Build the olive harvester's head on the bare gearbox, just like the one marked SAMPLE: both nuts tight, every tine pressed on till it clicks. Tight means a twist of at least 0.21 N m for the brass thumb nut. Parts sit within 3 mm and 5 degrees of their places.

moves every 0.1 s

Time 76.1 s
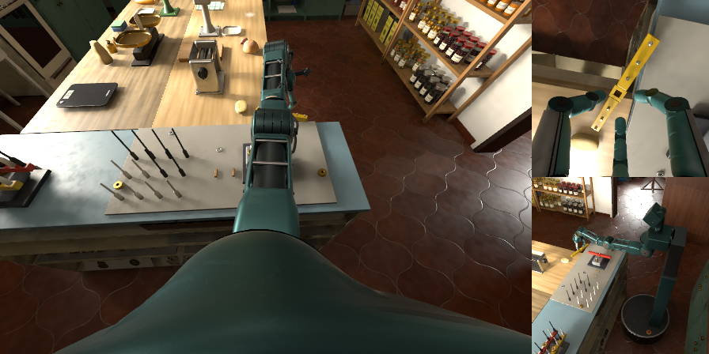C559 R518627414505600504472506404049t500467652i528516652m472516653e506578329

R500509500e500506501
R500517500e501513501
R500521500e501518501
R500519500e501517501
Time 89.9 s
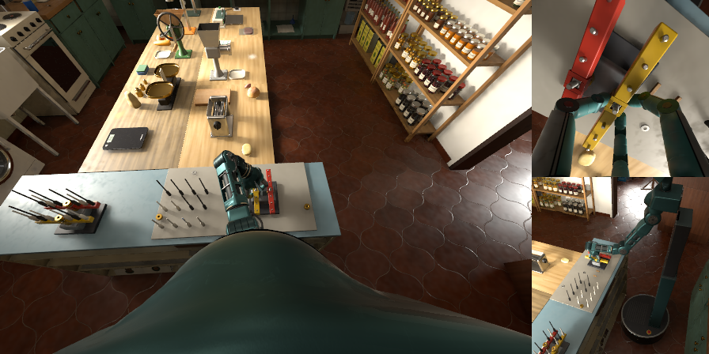C559 R489693353507600502401507492026t500475652i517510650m483510651e487635288

Rt500499500i501500500m499500500
Rt500499500i501501500m499501500
Rt500499499i502501499m498501499
Rt500498500i502501500m498501500
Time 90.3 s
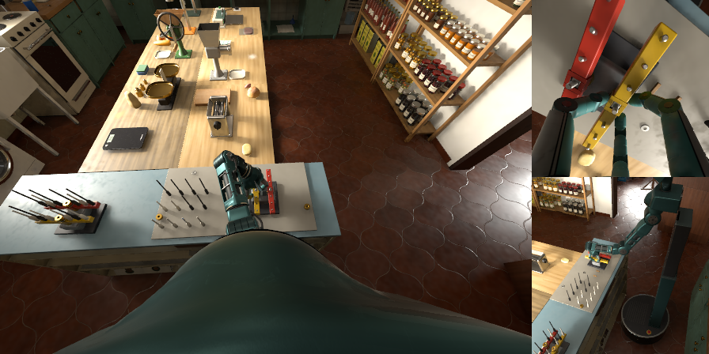C559 R489693353507600502401507492031t500472653i519511651m481511651e487635288

Rt500492499i509505500m490506500
Rt500493500i512507501m487507501
Rt500496500i510506501m491505501
Ri504503501
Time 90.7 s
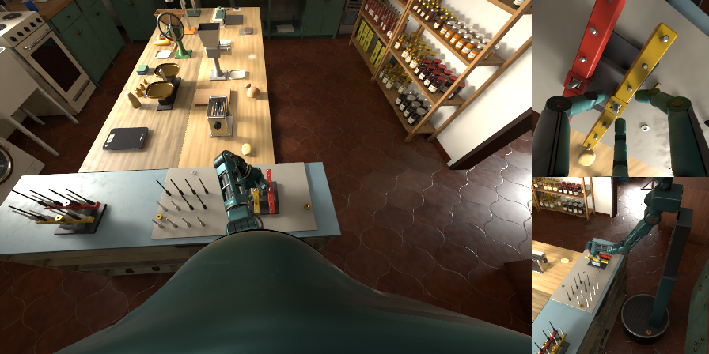C559 R489693353507600502401507492052t500465652i530517652m471517652e487635288

R500496500
R500489500
R499479500500497500500
R497470501500492500500
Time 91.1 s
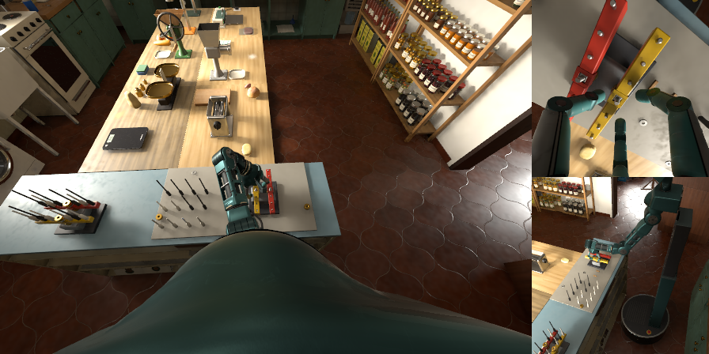C559 R489686353507600502401507488052t500465652i530517652m470517652e487635287

R496472502500490501500
R497485501
hold
R500500500
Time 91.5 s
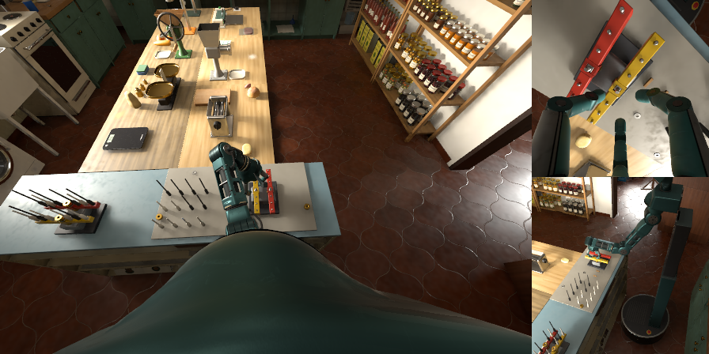C559 R488681354506600503402507481052t500465652i530517652m470517652e487635287

hold
R493498504499495500500t500505500i497498501m503498501
R477493512499484501500t500511500i492495501m508495501
R465496519499475502500t500504499i496498499m504498499
